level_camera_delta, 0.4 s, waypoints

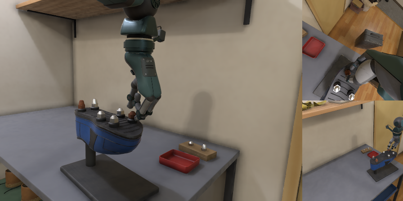R -35 112 495, -37 80 48, 49 60 -63, 12, tips 15 28 124, 15 66 125, 6 44 74. Base. Camera 328, 1 17 98, 100 -4 0

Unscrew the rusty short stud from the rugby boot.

R495500500500560500501t500500500i500500500m500500500
